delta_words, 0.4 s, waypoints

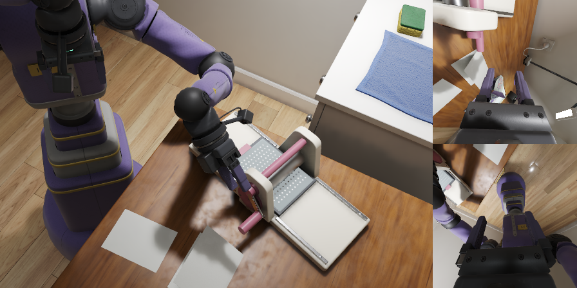R -190 548 504, 0 100 0, -96 0 -29, 68. L 90 748 436, 53 66 -53, 46 -75 -48, 36. Camera 932, 5 82 58, 100 -6 0

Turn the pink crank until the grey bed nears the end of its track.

R right 0 tipaway 0 L right 15 down 111 near 29 tipaway 13 ccw 11 tipright 2 close 1
